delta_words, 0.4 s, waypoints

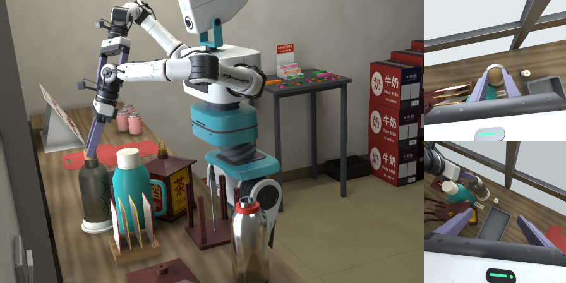R -397 370 1881, -21 89 -41, -67 17 72, 128. L -426 524 1601, -39 91 -13, -31 0 95, 37. Base. Camera 783, -2 31 95, 100 7 0

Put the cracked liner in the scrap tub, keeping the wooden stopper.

R left 29 down 23 near 39 tipnear 16 ccw 9 tipleft 11 L up 73 away 11 cw 5 close 37 B500500500
